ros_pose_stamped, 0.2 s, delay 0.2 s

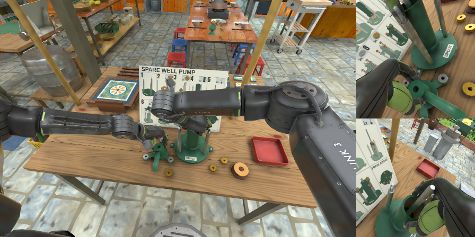R 487 1 161, 26 4 -96, 18 -98 1, 54, tips 15 12 124, 24 82 125, 6 82 125, -10 40 66, -22 39 59. L 438 142 54, -10 -7 -99, -81 59 4, 31, tips 16 -23 124, 24 -68 125, 6 -70 125, -10 -43 56, -22 -42 51. Base. Camera 103 13 627, 67 9 -74, 14 -99 0
right_pose: {position: {x: 0.4869, y: 0.0014, z: 0.1608}, orientation: {x: -0.987, y: -0.091, z: -0.133, w: 0.010}}
right_gripper: {position: 0.0543}
right_thumb: {thumb_x: 0.0152, thumb_y: 0.0123, thumb_z: 0.1243}
right_index: {index_x: 0.0237, index_y: 0.0816, index_z: 0.1254}
right_middle: {middle_x: 0.0061, middle_y: 0.0815, middle_z: 0.1251}
right_ring: {ring_x: -0.0102, ring_y: 0.0399, ring_z: 0.0658}
right_little: {little_x: -0.0216, little_y: 0.0388, little_z: 0.0594}
left_pose: {position: {x: 0.4380, y: 0.1420, z: 0.0541}, orientation: {x: 0.452, y: -0.890, z: 0.010, w: 0.062}}
left_gripper: {position: 0.0311}
left_thumb: {thumb_x: 0.0155, thumb_y: -0.0227, thumb_z: 0.1243}
left_index: {index_x: 0.0245, index_y: -0.0680, index_z: 0.1253}
left_middle: {middle_x: 0.0063, middle_y: -0.0695, middle_z: 0.1252}
left_ring: {ring_x: -0.0100, ring_y: -0.0428, ring_z: 0.0559}
left_little: {little_x: -0.0218, little_y: -0.0417, little_z: 0.0511}
base: {forward: 0.0000, left: 0.0000, turn_left: 0.000}

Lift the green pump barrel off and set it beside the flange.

right_pose: {position: {x: 0.4865, y: 0.0018, z: 0.1607}, orientation: {x: -0.987, y: -0.091, z: -0.132, w: 0.010}}
right_gripper: {position: 0.0353}
right_thumb: {thumb_x: 0.0183, thumb_y: 0.0508, thumb_z: 0.1144}
right_index: {index_x: 0.0219, index_y: 0.0603, index_z: 0.1224}
right_middle: {middle_x: 0.0061, middle_y: 0.0626, middle_z: 0.1201}
right_ring: {ring_x: -0.0102, ring_y: 0.0399, ring_z: 0.0628}
right_little: {little_x: -0.0206, little_y: 0.0398, little_z: 0.0574}
left_pose: {position: {x: 0.4380, y: 0.1417, z: 0.0563}, orientation: {x: 0.452, y: -0.890, z: 0.009, w: 0.063}}
left_gripper: {position: 0.0164}
left_thumb: {thumb_x: 0.0197, thumb_y: -0.0586, thumb_z: 0.1103}
left_index: {index_x: 0.0218, index_y: -0.0526, index_z: 0.1203}
left_middle: {middle_x: 0.0056, middle_y: -0.0521, middle_z: 0.1184}
left_ring: {ring_x: -0.0101, ring_y: -0.0431, ring_z: 0.0558}
left_little: {little_x: -0.0214, little_y: -0.0417, little_z: 0.0510}
base: {forward: -0.0001, left: 0.0001, turn_left: 0.000}
